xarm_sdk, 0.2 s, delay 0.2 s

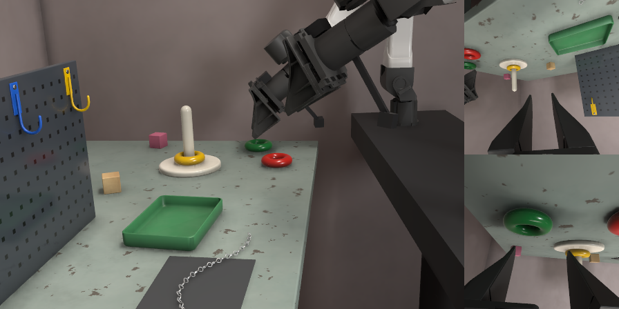R 411 -292 853, 77 4 -63, -4 100 1, 75. L 336 134 993, 72 -44 -53, 52 86 0, 29. Camera 381 998 1168, 7 -96 -28, -100 -6 -5
right.set_servo_cartesian([410.5, -292.5, 853.5, 179.1, 50.7, -178.4])
right.set_gripper_position(850)
left.set_servo_cartesian([335.9, 133.8, 993.2, 179.6, 57.7, 148.5])
left.set_gripper_position(324)

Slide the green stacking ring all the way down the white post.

right.set_servo_cartesian([388.5, -315.3, 840.2, 179.0, 49.0, -182.5])
right.set_gripper_position(848)
left.set_servo_cartesian([336.0, 133.8, 993.4, 179.7, 57.8, 148.5])
